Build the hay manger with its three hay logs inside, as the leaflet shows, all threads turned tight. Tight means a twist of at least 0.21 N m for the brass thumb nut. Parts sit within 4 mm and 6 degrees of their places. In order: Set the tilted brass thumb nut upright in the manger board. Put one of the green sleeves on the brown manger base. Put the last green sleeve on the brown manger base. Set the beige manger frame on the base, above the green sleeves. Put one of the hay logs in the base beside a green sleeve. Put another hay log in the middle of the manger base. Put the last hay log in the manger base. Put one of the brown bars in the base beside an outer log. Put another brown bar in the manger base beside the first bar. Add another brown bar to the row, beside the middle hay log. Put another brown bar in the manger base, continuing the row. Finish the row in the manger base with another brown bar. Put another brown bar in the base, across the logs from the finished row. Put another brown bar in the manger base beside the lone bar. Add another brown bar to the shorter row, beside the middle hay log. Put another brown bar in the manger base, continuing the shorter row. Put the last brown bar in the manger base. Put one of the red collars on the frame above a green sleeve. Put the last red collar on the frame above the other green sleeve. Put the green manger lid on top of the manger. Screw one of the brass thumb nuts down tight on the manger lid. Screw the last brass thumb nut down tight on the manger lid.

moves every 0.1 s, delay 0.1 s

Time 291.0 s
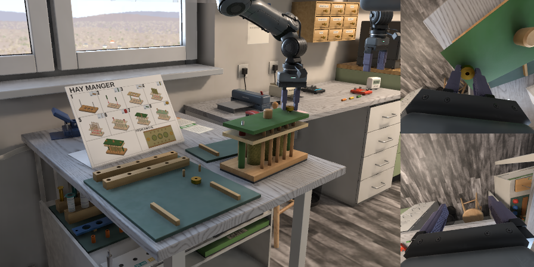C518 R683555642500600500418500442094e751471660 L581580575500600500400500506031e525485536

L500500499500539500500e499493505
L500500500500547500500
L500500500499550500500
L499500500499551500500
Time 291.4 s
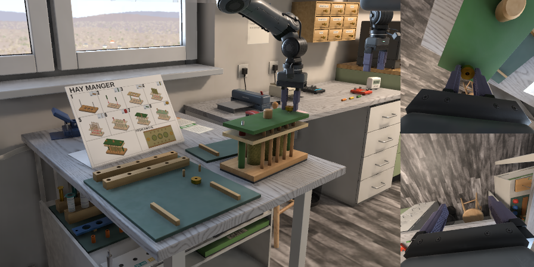C518 R683555642500600500418500442094e751471660 L581580575500600500418500557031e524483537

L499500500500551500500e499493505
L499500500500551500500
L499500501500552500500
L499500501500552500500
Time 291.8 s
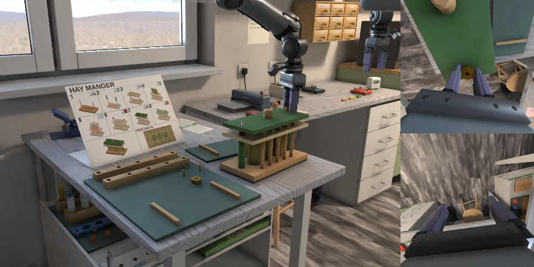C518 R683555642500600500418500442094e751471660 L582580574500600500481500598031e524481540

L498500501500551500500e500491507
L499500502500551500500
L499500502500551500500
L500500502500551500500
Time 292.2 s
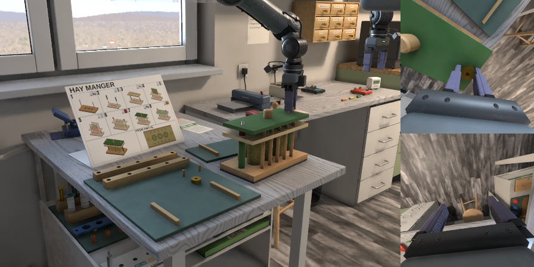C518 R683555642500600500418500442094e751471660 L581580574500600499556501583030e524478542

L500500502500551500500
L500500502500551500500e500491508
L500500502500551500500
L500500502500551500500
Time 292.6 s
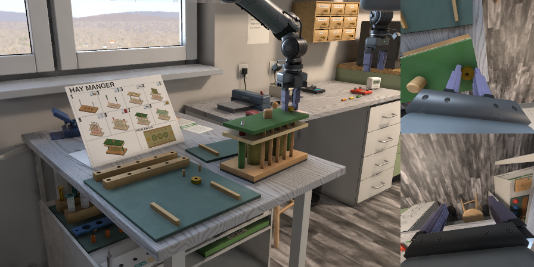C518 R683555642500600500418500442094e751470660 L581580574499600500596501529029e524475544

L500500502500551500500
L501500502500552500500e501491510
L501500502500552500500e501498504
L501500502499551500500
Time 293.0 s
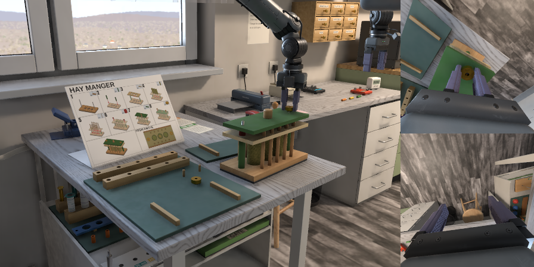C518 R683555642500600500418500442094e751471660 L581580574499600500583501444029e524472547

L501500502499551500500
L501500502500551499500e500502497
L501500502500551499500e499505494
L501500501499550499500
